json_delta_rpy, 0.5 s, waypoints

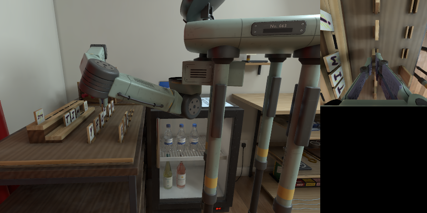R 632 -46 981, 0 0 -100, -96 -29 0, 7. Base. Camera 143 730 1200, 24 -94 -26, -97 -25 0

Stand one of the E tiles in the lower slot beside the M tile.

{"arm": {"position": {"x": 104.7, "y": -8.5, "z": 14.8}, "rotation": {"roll": 0.1, "pitch": 0.1, "yaw": 0.0}, "grip": 0.00}, "base": {"forward": -0.2, "left": -0.1, "turn_left": 0.0}}
